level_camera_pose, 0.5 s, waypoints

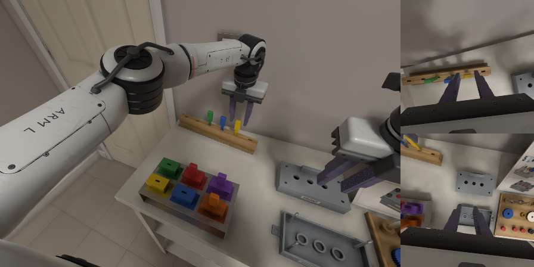R 286 314 181, 8 98 18, 92 0 -39, 34. L 146 382 481, 8 98 15, 87 0 -49, 42. Base. Camera 501, 0 69 73, 100 0 0
R572578295508598518592500461034 L537596370508598515587500451042 B500500500

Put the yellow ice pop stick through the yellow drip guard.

L536600370508598515587500451016
